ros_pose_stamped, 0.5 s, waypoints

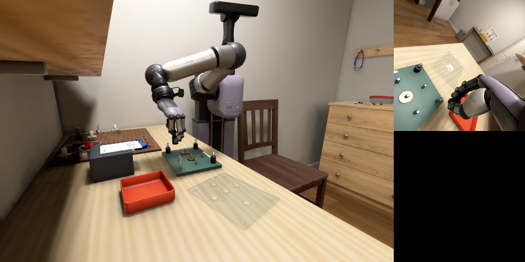R 443 -368 890, -1 0 -100, 97 25 -1, 10, tips 13 26 104, 19 46 105, 6 50 105, -9 36 47. Base. Camera 945 -478 1043, -92 32 -25, 33 95 0
pose: {position: {x: 0.4430, y: -0.3682, z: 0.8904}, orientation: {x: -0.612, y: -0.791, z: 0.004, w: 0.002}}
gripper: {position: 0.0097}
thumb: {thumb_x: 0.0127, thumb_y: 0.0257, thumb_z: 0.1043}
index: {index_x: 0.0195, index_y: 0.0462, index_z: 0.1048}
middle: {middle_x: 0.0056, middle_y: 0.0498, middle_z: 0.1053}
ring: {ring_x: -0.0091, ring_y: 0.0363, ring_z: 0.0467}
base: {forward: 0.0000, left: 0.0000, turn_left: 0.000}

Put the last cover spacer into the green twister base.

pose: {position: {x: 0.4563, y: -0.3589, z: 0.8556}, orientation: {x: -0.599, y: -0.801, z: 0.003, w: 0.001}}
gripper: {position: 0.0000}
thumb: {thumb_x: 0.0129, thumb_y: 0.0354, thumb_z: 0.1023}
index: {index_x: 0.0191, index_y: 0.0445, index_z: 0.1042}
middle: {middle_x: 0.0046, middle_y: 0.0408, middle_z: 0.1013}
ring: {ring_x: -0.0091, ring_y: 0.0363, ring_z: 0.0466}
base: {forward: -0.0003, left: -0.0001, turn_left: 0.000}
